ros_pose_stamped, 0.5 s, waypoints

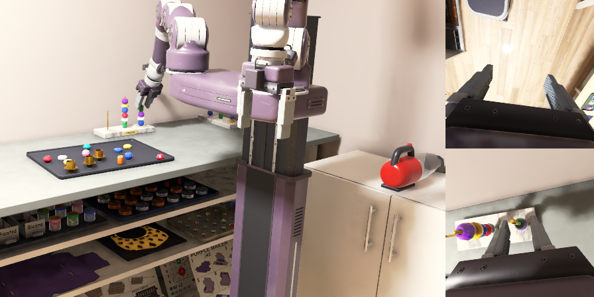R -177 -757 115, -2 -53 -85, -100 3 0, 39. L 323 363 309, 0 0 -100, 0 100 0, 94. Base. Camera 1077 1025 534, -67 -69 -26, -72 69 5
right_pose: {position: {x: -0.1767, y: -0.7571, z: 0.1155}, orientation: {x: 0.670, y: -0.688, z: 0.193, w: 0.200}}
right_gripper: {position: 0.0388}
left_pose: {position: {x: 0.3231, y: 0.3630, z: 0.3094}, orientation: {x: 0.000, y: -1.000, z: -0.001, w: 0.000}}
left_gripper: {position: 0.0940}
base: {forward: 0.0000, left: 0.0000, turn_left: 0.000}

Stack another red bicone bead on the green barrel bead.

right_pose: {position: {x: -0.1417, y: -0.6593, z: 0.1360}, orientation: {x: 0.696, y: -0.668, z: 0.190, w: 0.184}}
left_pose: {position: {x: 0.3230, y: 0.3644, z: 0.3089}, orientation: {x: 0.000, y: -1.000, z: 0.001, w: 0.000}}
